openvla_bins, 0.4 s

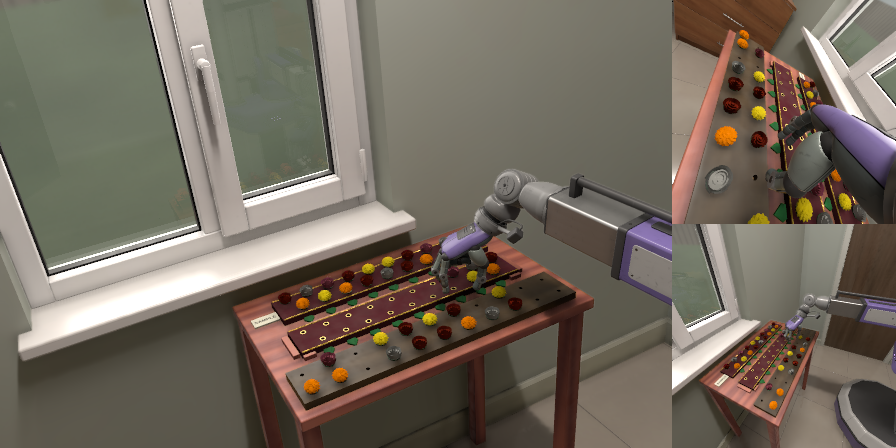R 254 124 1313, 12 88 46, -99 6 13, 46, tips 15 16 122, 24 78 123, 6 78 123, -9 31 75, -18 31 68. Camera 804, -12 -88 -46

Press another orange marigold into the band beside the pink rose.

128 153 86 128 128 128 127 128 128 128 128 128 128 128 128 128 128 128 130 128 129 130
